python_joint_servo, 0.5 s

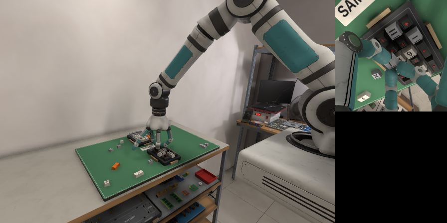R joints -21 35 105 0 40 -161, 548 189 53, 0 0 -100, -100 -4 0, 15, tips 0 -15 133, 102 -33 138, 9 13 133, -9 13 133, -102 -33 138. Torso joints 698. Base. Camera -27 583 415, 76 -58 -27, -60 -80 4
arm.servo_j([-0.368, 0.610, 1.839, 0.003, 0.695, -2.814])
arm.gripper.move(0.015)
arm.move_thumb(0.000, -0.015, 0.133)
arm.move_index(0.102, -0.033, 0.138)
arm.move_middle(0.009, 0.013, 0.133)
arm.move_ring(-0.009, 0.013, 0.133)
arm.move_little(-0.102, -0.033, 0.138)
torso.move(0.698)
base.move(0.000, 0.000, 0.000)

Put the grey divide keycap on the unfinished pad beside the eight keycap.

arm.servo_j([-0.360, 0.614, 1.843, -0.002, 0.679, -2.832])
arm.gripper.move(0.011)
arm.move_thumb(0.000, -0.013, 0.131)
arm.move_index(0.101, -0.033, 0.138)
arm.move_middle(0.008, 0.011, 0.131)
arm.move_ring(-0.007, 0.011, 0.131)
arm.move_little(-0.101, -0.033, 0.138)
